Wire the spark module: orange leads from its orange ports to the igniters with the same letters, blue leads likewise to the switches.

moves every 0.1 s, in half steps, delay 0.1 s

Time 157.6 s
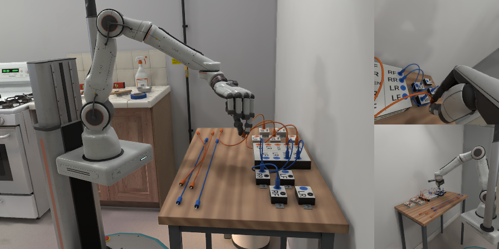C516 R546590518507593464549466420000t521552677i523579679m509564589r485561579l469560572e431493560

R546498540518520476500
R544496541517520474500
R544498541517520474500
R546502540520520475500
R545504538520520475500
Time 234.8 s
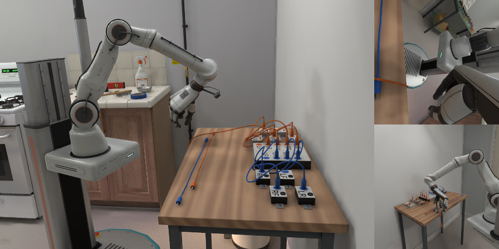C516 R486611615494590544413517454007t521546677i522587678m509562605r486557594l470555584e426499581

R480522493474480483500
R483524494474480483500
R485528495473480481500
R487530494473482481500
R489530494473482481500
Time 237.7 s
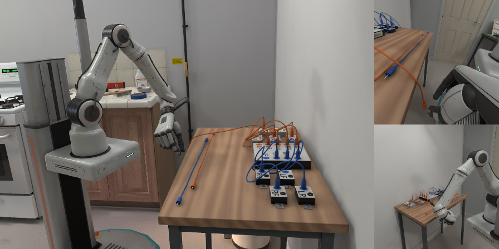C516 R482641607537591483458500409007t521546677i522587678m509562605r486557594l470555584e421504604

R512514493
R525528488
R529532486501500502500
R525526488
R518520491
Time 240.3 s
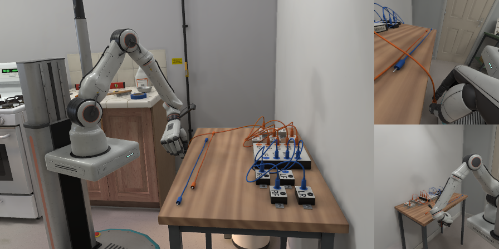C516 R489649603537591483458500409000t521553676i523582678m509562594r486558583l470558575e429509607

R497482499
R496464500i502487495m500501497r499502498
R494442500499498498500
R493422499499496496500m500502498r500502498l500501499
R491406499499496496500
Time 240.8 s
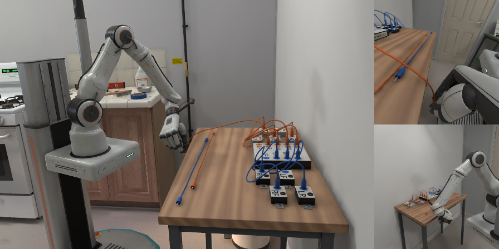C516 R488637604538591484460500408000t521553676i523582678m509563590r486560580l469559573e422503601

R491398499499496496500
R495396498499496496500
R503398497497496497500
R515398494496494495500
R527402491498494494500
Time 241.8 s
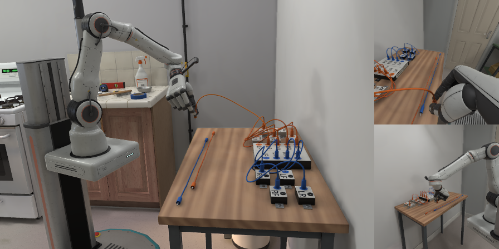C516 R507591599545588486470501405000t521553676i523582678m509564589r486560579l469560572e408493586

R600492475498494494500
R600498475497494493500
R603498476497494493500
R603498476500494494500
R604500476500492494500
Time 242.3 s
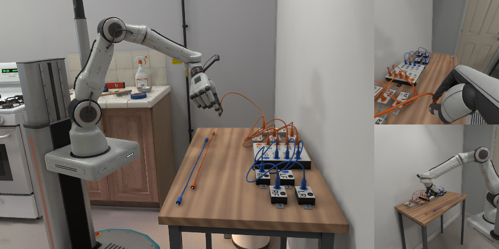C516 R536590593548587487475500403000t521553676i523582678m509564589r486560579l469560572e423499589

R600506475500492494500
R598514476499494492500
R596528477497494493500
R589544480498494494500
R569558483500494494500
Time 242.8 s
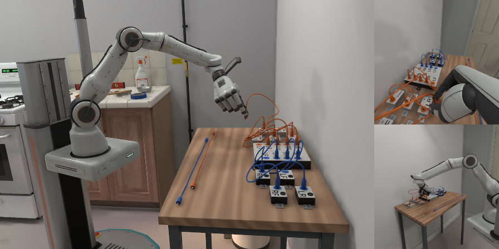C516 R562596587552585489480499402000t521553676i523582678m509564589r486560579l469560572e440510591

R547566488500494494500
R524556495500496494500t503514496r500501500
R507542497
R497520499
R497506499
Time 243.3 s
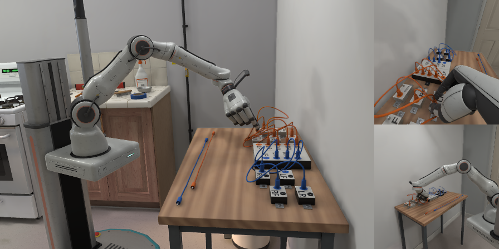C516 R569609585555583490482500402000t522553676i523582678m509564589r486561579l469560572e447517592

R497498499500498500500
hold
R497498499
hold
hold
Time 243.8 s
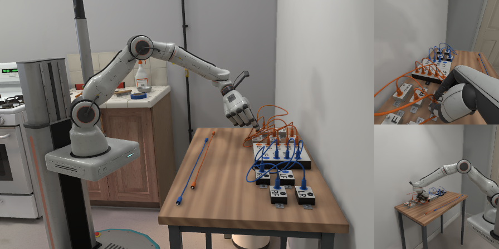C516 R569609585555583490483500401000t522553676i523582678m509564589r486561579l469560572e447516592

hold
hold
hold
hold
R496496500
hold
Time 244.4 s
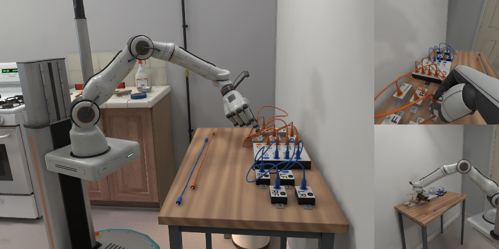C516 R569609585555583490483500401000t522553676i523582678m509564589r486561579l469560572e447516592

hold
hold
R499498498502500499500t503516495i503485495
R501500497503500501500t503517494i503484494
R499504498
R497508497
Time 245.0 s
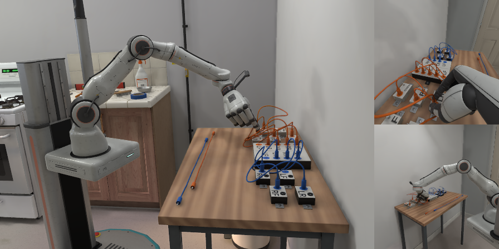C516 R569610585554584491483500401000t522553676i523582678m509564589r486561579l469560572e447517592

R493506488i502483494
R490502476
R489498472
R491496478
R497496497
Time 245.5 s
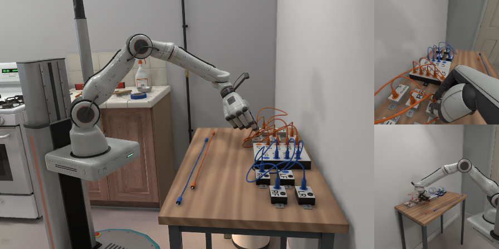C516 R568611580554584491483501401000t522553676i523582678m509564589r486561579l469560572e446515590

R501498514
R501498514
R500498504
R497500499
R497504499
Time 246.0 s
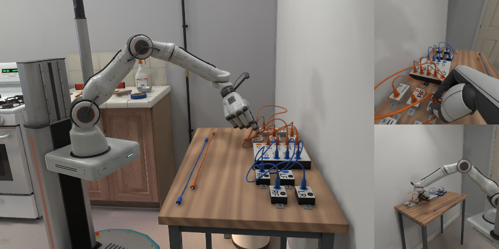C516 R568611582554584491483500401000t522553676i523582678m509564589r486561579l469560572e446516591

R497506499
R497508499
R497512499t501518494
R496516500
hold
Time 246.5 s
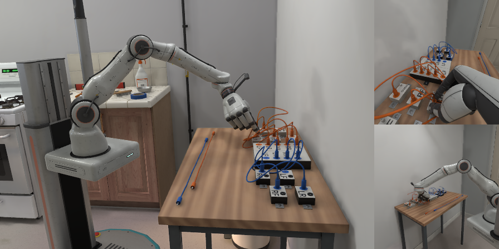C516 R568613582555583491483501401000t523554676i523582678m509564589r486561579l469560572e447516591

hold
hold
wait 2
Rt501522492i504478492
R498512501t502529488i505472488
R498514501t502530487i505470487
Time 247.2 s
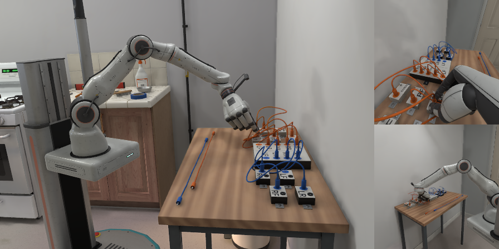C516 R568613582555583491483501401000t523554676i523582678m509564589r486561579l469560572e447516591

R496516501
R496518500i504470487
R497516497
R498518494
R495524498
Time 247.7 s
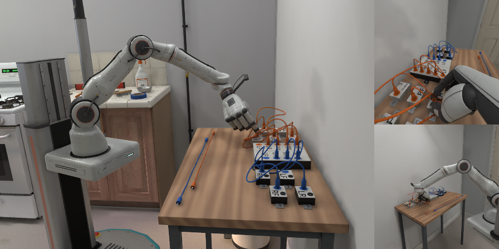C516 R568613583555583491483501401000t520556675i526582678m509564589r486561579l469560572e447516591

R493526499
R493528499
R493524499
R493526499
R496524500
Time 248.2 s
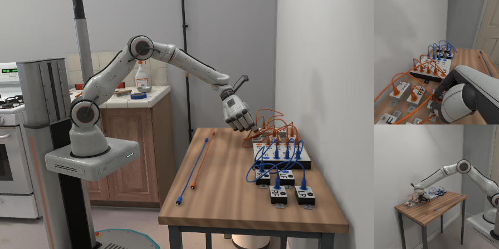C516 R569614583556583491483501401000t520556675i525582678m509564589r486561579l469560572e447517591

R496514500501500502500
R495506498
R495506498
R496506500
hold
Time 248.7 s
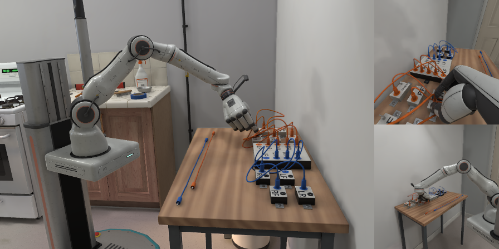C516 R569614583555583491483501401000t519556675i525582678m509564589r486561579l469560572e447517591

hold
R496504500t505527490i503470487
Rt504518494i502479492m500499504r500499502l501498503
R494502500t503501499i500494497m500499505r500497509l502496506
R491500499t503492502i498503500m499498514r500498509l501498508
R483490500499500503500t502490502i498504500r500498506l500498505
R470476501498498505500t502491502i498504501r500500503l500499503
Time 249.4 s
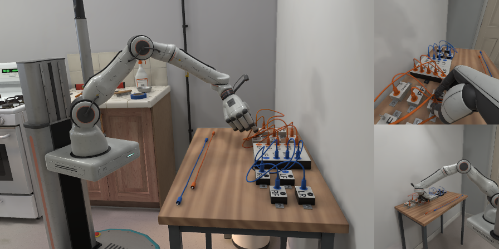C516 R568614583555583491483501401000t521551676i523584678m509562599r486558588l470557579e446516591

R460452492491490510500t501496500i499502500m500500503r500500503l500500502
R455440479486484519500t500499500i499500500m500500502r500500503l501500502
R458434465484482524500t500501500m500500502r500500503l501500503
R462436453483480526500
R464442441483480526500r500499502l500500502
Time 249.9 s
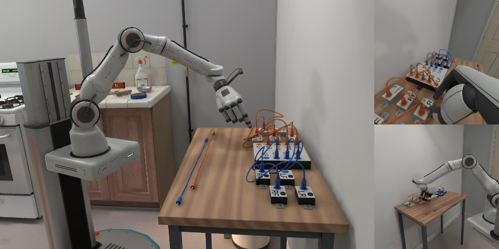C516 R557600578543590488497489401007t522546677i522587678m509562605r486558592l470556583e435505586

R461452436482480524500
R458466433480480525500
R455476430480480525500
R455486430482480524500
R454492428482480524500
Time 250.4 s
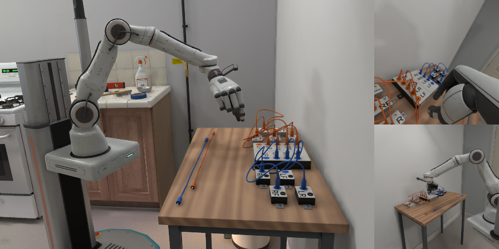C516 R545591559523595479522474406007t522546677i522587678m509562605r486557594l470556584e424498579

R453498426480480525500
R453500426480480525500
R454500428482480524500
R451498427482480524500
R451500427480480525500
